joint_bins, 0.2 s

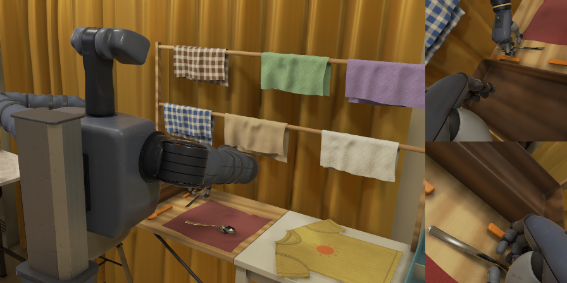R joints 71 7 -82 46 104 -59 -59, 625 33 8, 0 0 -100, 6 100 0, 9, tips 17 30 107, 18 64 108, 6 43 74, -10 40 66, -21 39 59. L joints 118 77 -120 119 95 -48 -3, 473 282 172, 0 0 -100, -75 66 0, 96, tips 15 12 123, 21 -106 124, 4 -106 125, -13 -107 122, -28 -104 102. Torso joints 661. Base. Camera -715 -689 680, 86 43 -28, 46 -89 4

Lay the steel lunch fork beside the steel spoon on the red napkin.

126 126 129 123 129 126 120 24 128 128 128 128 128 128 128 128 128 128 128 128 128 128 128 128 128 128 128 128 128 128 255 128 128 128 128 128 128 128 128 128 128 128 128 128 128 128 128 128 128 128
